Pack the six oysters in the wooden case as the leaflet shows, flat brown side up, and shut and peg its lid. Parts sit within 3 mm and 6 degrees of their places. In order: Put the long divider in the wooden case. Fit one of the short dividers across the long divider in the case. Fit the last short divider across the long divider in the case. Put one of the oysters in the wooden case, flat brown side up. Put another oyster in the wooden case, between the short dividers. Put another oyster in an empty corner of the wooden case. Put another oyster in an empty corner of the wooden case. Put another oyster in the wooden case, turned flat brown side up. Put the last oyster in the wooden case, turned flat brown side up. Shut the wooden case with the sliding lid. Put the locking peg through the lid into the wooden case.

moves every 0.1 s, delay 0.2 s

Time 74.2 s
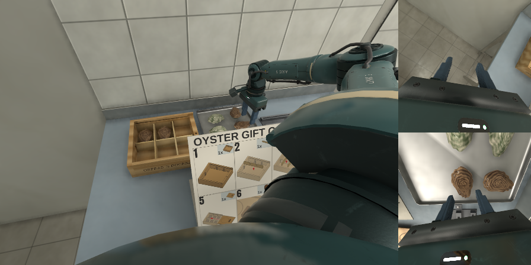C546 R552635399500600500458500591050e580547337 L383596280470582549584499554056e377539182 E458546

R500508500500500500460
R500503500500500500460
R499501500500500500460
R500500500500500500461
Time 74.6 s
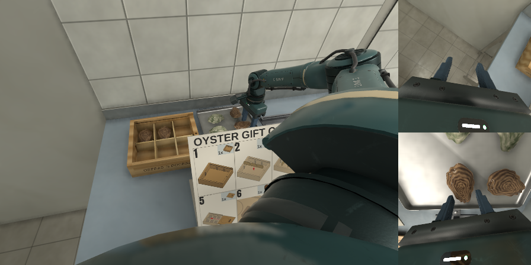C546 R553641399500600500458500591043e579549338 L383596280470582549584499554056e377538182 E458546

hold
hold
R500498500
R500491500
R499482500500501500500
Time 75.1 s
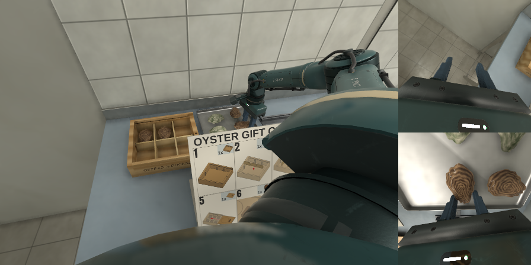C546 R553641399500600500458500591036e579549338 L383596280470582549584499554056e377538182 E458546

R494470499500503500500
R487461497500507500500
R472460492500520500500
R457462488500534500500
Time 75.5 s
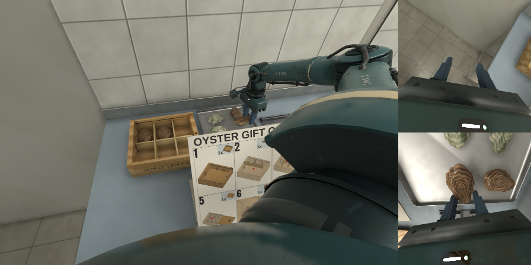C546 R550630398500600501463499593036e582545336 L383596280470582549584499554056e377538182 E458546

R447468486500541500500
R445475485499542500500
R443481485500543500500e479496513
R444487485500542500500e475495514
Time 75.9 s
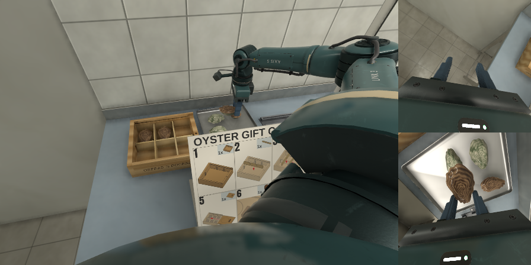C546 R530616393500600501516499599036e579543338 L383596280470582549584499554056e377538182 E458546

R443493485500543500500
R444500485500543500500
R445507485500542500500
R447511486500541501500
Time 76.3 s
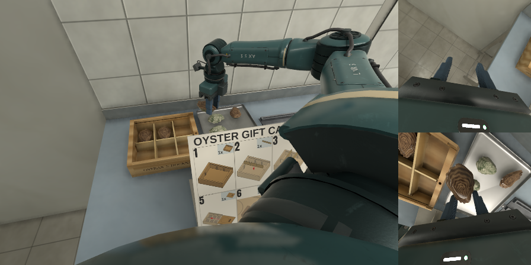C546 R506612386501600500570499572036e567542345 L383596280470582549584499554056e377538182 E458546

R455513488501534501500
R466512491501526500500
R479509495500517500500
R488505497500510500500
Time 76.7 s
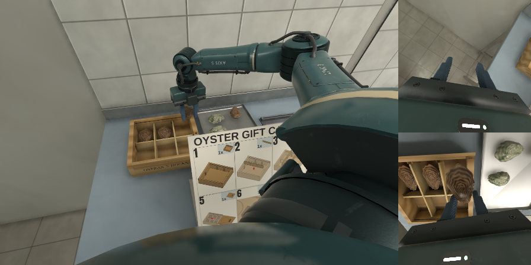C546 R487617381501600500595499530036e553545348 L383596280470582549584499554056e377538182 E458546

R495502499
R498501499500501500500
hold
hold
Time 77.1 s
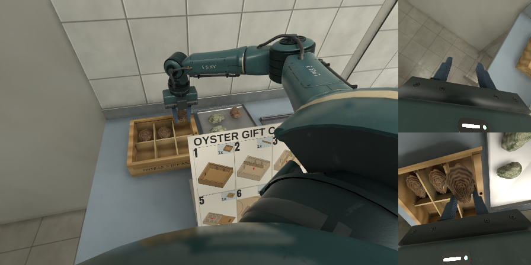C546 R484619380501600500598499522036e550546349 L383596280470582549584499554056e377538182 E458546

hold
R501508499
R501516499500500501500
R501526499
R501531500
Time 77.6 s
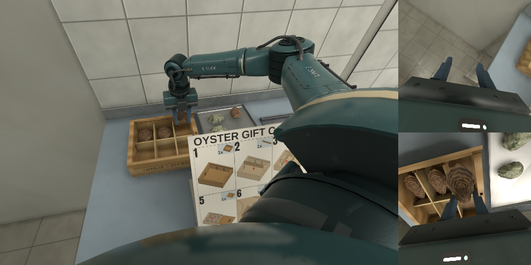C546 R484622380500600500598500522036e550547349 L383596280470582549584499554056e377538182 E458546

R501532499
R500527500
R499520500
R500513500
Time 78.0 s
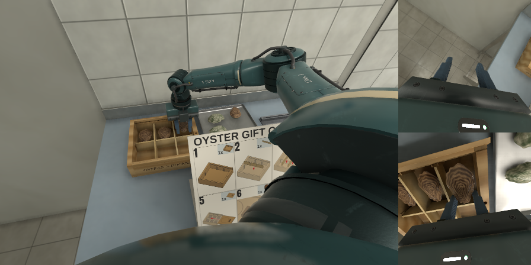C546 R484635380500600499598500522036e547553348 L383596280470582549584499554056e377538182 E458546

R500507500
R500503500
hold
hold
